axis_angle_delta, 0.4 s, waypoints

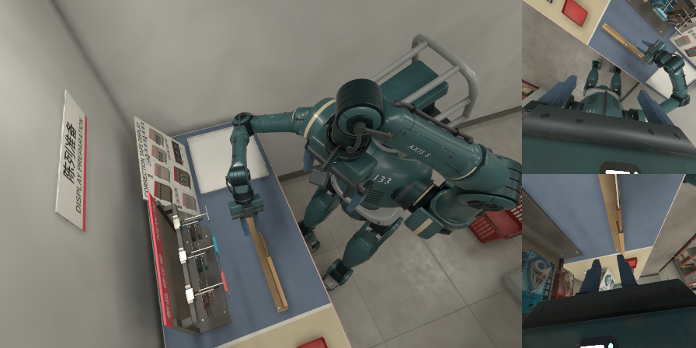R 436 -144 191, 22 53 -82, -93 37 -1, 30. L 351 28 623, 0 0 -100, 0 -100 0, 110. Base. Camera 639 166 1106, -34 -43 -84, -77 64 -1

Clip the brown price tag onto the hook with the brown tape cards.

right position: -3.5 0.6 -8.2; rotation: 0.07 0.99 0.12 0.8
left position: 0.0 0.0 0.0
base: 0.0 0.0 0.0
